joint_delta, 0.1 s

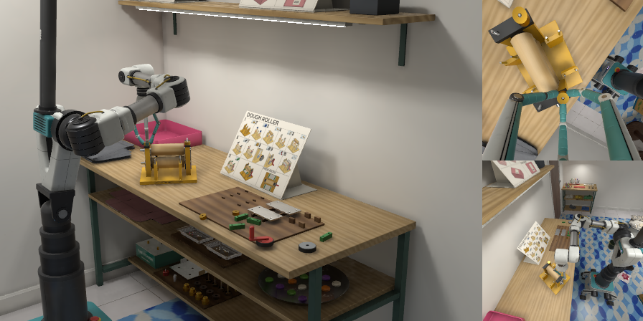R joints 110 -4 -88 89 103 -91 -88, 502 218 970, 0 0 -100, -100 -3 0, 20, tips 0 -16 199, 15 7 199, -14 9 199. Torso joints 270. Base. Camera -722 -2022 1663, 58 76 -29, 79 -61 -1

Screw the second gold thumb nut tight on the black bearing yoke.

R523500477501523523871485t500511497i486495495m513492495 B500500500
